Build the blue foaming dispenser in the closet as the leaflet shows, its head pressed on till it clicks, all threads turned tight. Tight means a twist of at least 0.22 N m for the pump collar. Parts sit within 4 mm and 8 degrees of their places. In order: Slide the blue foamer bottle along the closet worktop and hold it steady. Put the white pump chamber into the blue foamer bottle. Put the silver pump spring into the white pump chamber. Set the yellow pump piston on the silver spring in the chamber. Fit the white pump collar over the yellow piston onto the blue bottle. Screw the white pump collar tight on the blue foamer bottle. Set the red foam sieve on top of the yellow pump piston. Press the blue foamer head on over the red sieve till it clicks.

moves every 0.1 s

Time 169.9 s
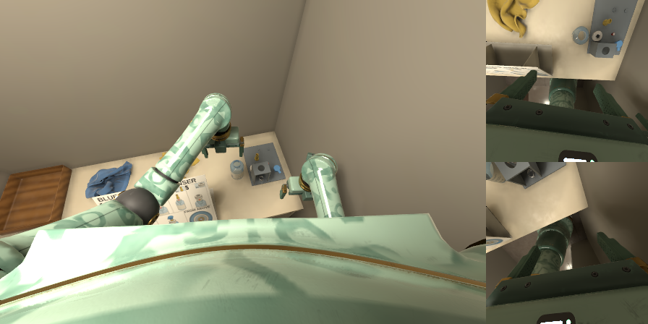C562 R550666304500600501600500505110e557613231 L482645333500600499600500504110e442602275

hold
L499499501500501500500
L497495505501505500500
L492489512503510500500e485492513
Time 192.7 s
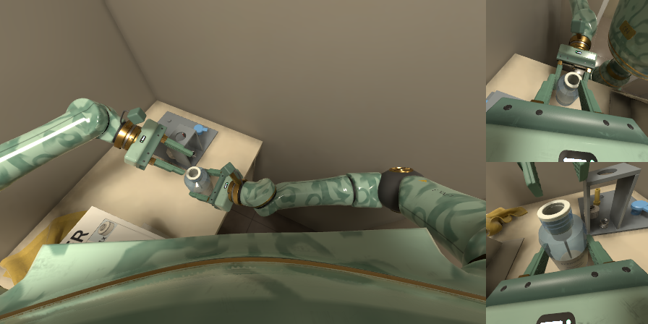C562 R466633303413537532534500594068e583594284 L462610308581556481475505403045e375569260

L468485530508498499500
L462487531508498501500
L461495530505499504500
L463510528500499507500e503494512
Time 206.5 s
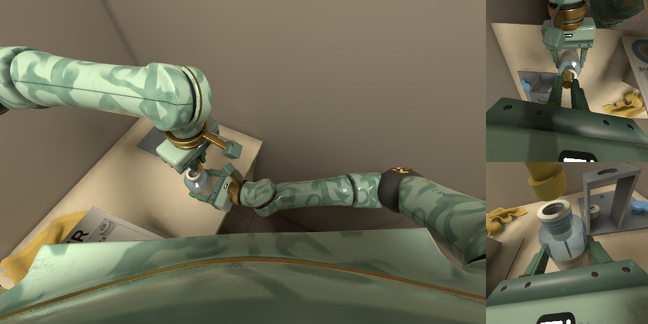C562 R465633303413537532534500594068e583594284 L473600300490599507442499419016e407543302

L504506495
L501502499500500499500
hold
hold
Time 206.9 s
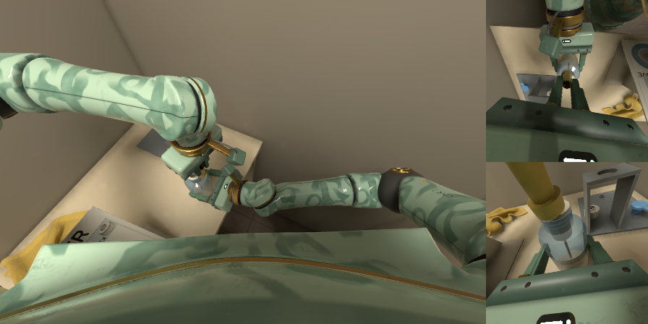C562 R466633303413537532534500594068e583594284 L474602299491599507442500419016e408545303

L495500501
L489502503
L485502504500500501500
L485503504
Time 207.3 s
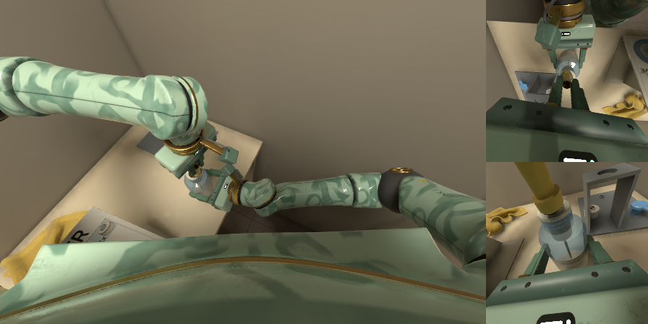C562 R466633303413537532534500594068e583594284 L470603300490599507442500419016e404545301

L490504503
L496505501e495509496
L499504500
L501503499501500500500
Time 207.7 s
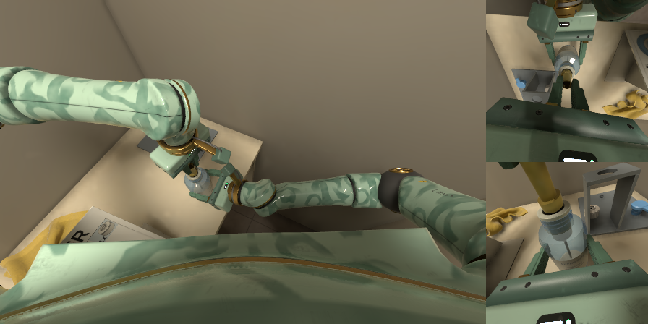C562 R466633303413537532534500594068e583594284 L468605301490599507442499419016e401548299

L502501498
L502501498499500499500
L500501500497500497500
L498501501496500494500
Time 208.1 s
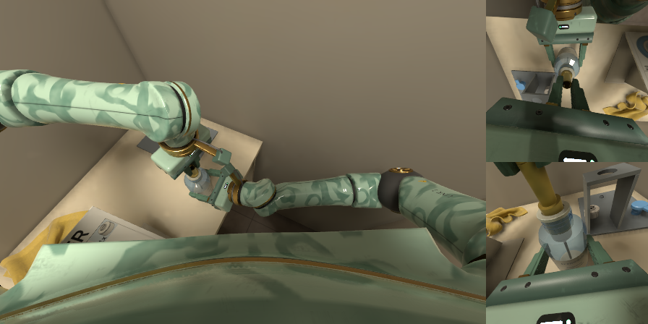C562 R465633303413537532534500594068e583594284 L468606300492600505442500419016e400549298

L497502501495500493500
L497503502495500493500
L498504502496500493500
L498505502496500494500
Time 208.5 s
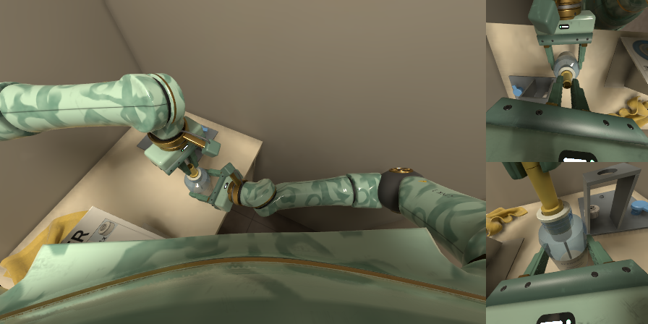C562 R466633303413537532534500594068e583594284 L467607301503600498442500419016e394554292

L498506501
L499507500
hold
hold
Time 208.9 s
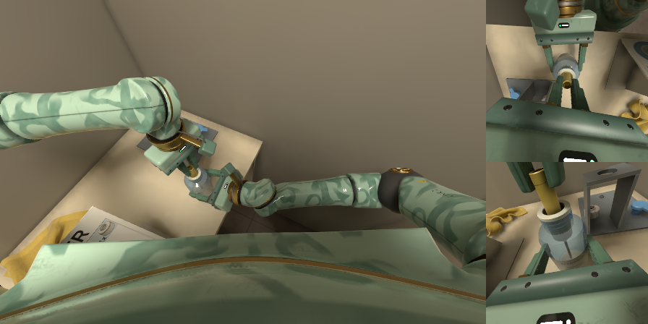C562 R465633303413537532534500594068e583594284 L466609301505600496442500419016e393556291

L500500500
hold
L500500500500500500540
L500500500500500500540
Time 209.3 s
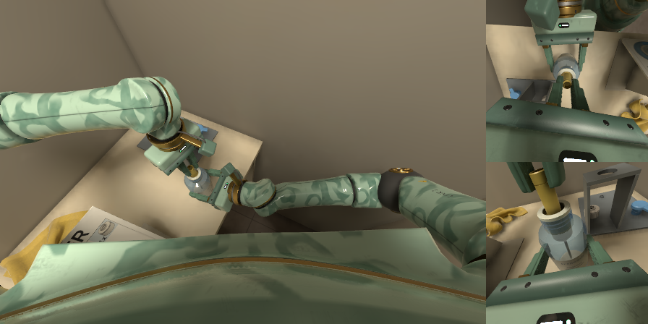C562 R465633303413537532534500594068e583594284 L466610301505600496442500419016e393556291

L500500500500500500534
hold
hold
hold
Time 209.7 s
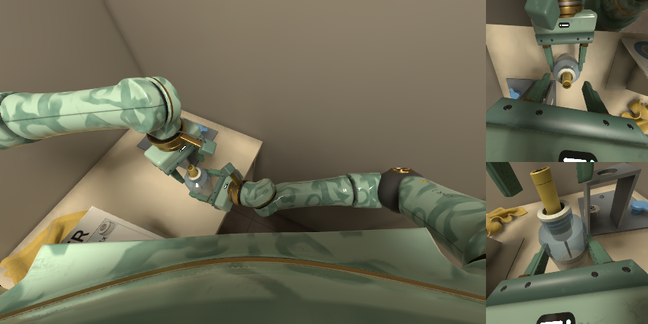C562 R466633303413537532534500594068e583594284 L466610301505600496442500419062e393556291

L500498500500499500500
L497493501499494500500
L493488503499488500500
L489491505498481500500
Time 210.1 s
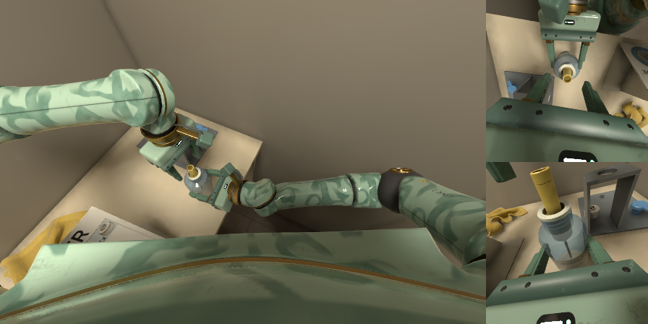C562 R465633303413537532534500594068e583594284 L464606303506600496453499412062e391554290

L487498507496475500500
L486502507496472500500
L486503508496472500500
L486503509496471500500
